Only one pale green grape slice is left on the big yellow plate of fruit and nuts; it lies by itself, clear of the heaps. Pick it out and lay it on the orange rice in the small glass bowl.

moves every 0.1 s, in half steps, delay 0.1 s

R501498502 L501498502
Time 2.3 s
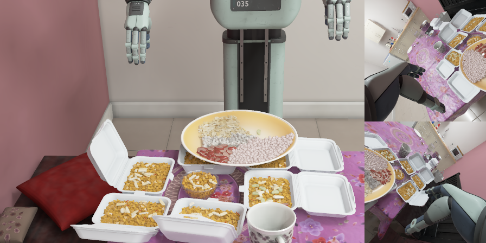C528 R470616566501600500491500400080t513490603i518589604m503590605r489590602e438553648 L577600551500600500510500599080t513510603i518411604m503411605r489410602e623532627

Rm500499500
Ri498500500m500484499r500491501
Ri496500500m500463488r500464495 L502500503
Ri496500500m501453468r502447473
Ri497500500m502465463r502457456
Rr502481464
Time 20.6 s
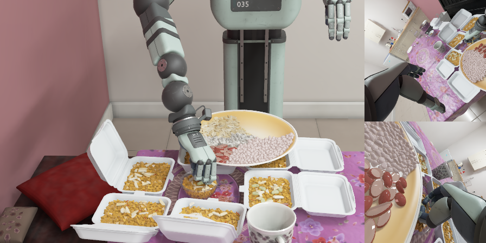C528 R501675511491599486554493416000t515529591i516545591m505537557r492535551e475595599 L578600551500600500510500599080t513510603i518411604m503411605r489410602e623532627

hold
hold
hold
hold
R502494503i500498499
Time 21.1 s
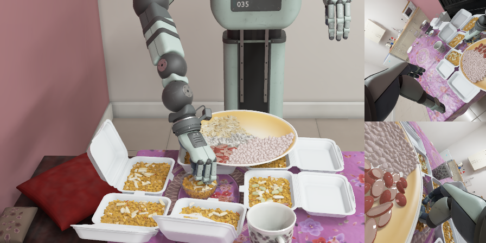C528 R501675512491599486553493416000t515529591i516545591m505537557r492535551e475595599 L578600551500600500510500599080t513510603i518411604m503411605r489410602e623532627

R501492504t499496501i499506501m500500502r500499501
R499486503t499488500i498517501r500499503
R499480503t498483500i497522500r500499504
R499468503t498486500m500500502
R500456507t499492499m500499504
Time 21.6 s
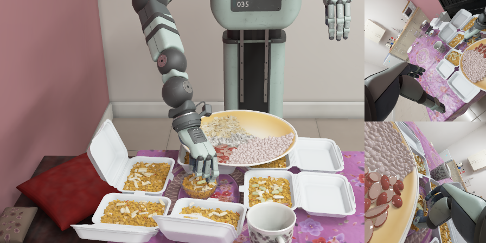C528 R501672512491599486554493416022t513516591i513563592m505537559r492534555e475593599 L578600551500600500510500599080t513510603i518411604m503411605r489410602e623532627

R498434516
R497416528m500500502e467442519
R497410543
R496418555 L499498503
R497428569
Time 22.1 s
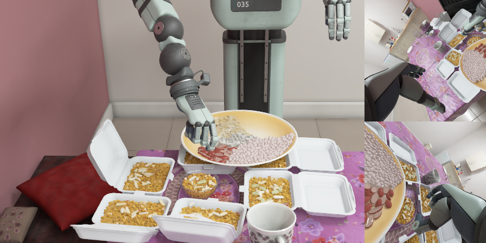C528 R501652518491599486553493416029t513511591i513568591m505537562r492534555e467579604 L578600551500600500510500599080t513510603i518411604m503411605r489410602e623532628

R497440579
R495452587501500502500
R496462589
R499474575500500500500e461480540
R498484556
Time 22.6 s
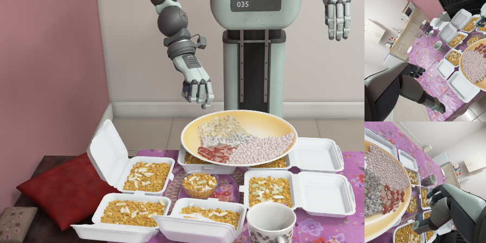C528 R500639539491599485553493416029t513511591i513568591m505537562r492534555e454564617 L578600551500600500510500599080t513510603i518411604m503411605r489410602e623532627

R498494530
hold
hold
hold
hold
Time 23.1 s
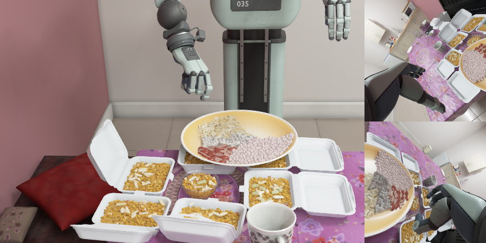C528 R500637544491599486553492416029t513511591i513568591m505537562r492534555e450562622 L578600551500600500510500599080t513510603i518411604m503411605r489410602e623532627

hold
hold
hold
hold
hold
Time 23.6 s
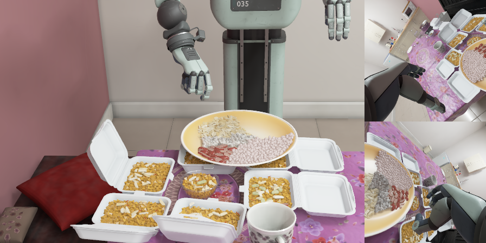C528 R500637544491599486553493416029t513511591i513568591m505537562r492534555e450562621 L578600551500600500510500599080t513510603i518411604m503411605r489410602e623532627

hold
hold
hold
hold
hold
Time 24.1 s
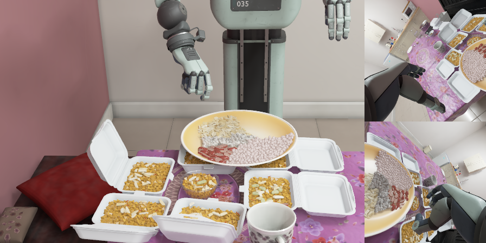C528 R500637544491599486553493416029t513511591i513568591m505537562r492534555e450562621 L578600551500600500510500599080t513510603i518411604m503411605r489410602e623532627

hold
hold
hold
hold
hold
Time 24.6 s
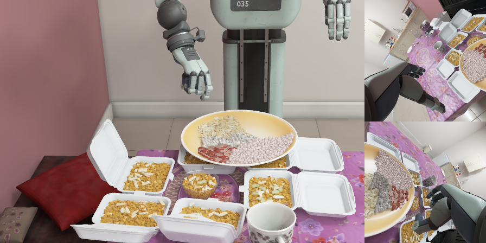C528 R500637544491599486553493416029t513511591i513568591m505537562r492534555e450562621 L578600551500600500510500599080t513510603i518411604m503411605r489410602e623532627

hold
hold
hold
hold
hold
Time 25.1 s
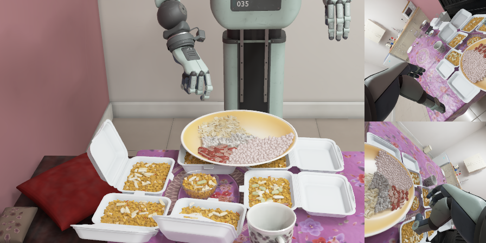C528 R500637544491599486553493416029t513511591i513568591m505537562r492534555e450562621 L578600551500600500510500599080t513510603i518411604m503411605r489410602e623532627

hold
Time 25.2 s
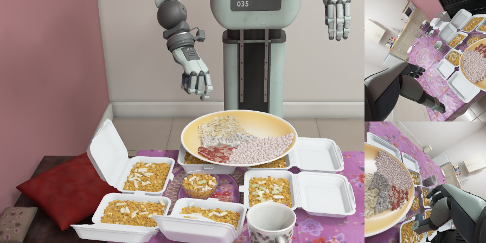C528 R500637544491599486553493416029t513511591i513568591m505537562r492534555e450562621 L578600551500600500510500599080t513510603i518411604m503411605r489410602e623532627

hold
hold
hold
hold
hold
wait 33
done
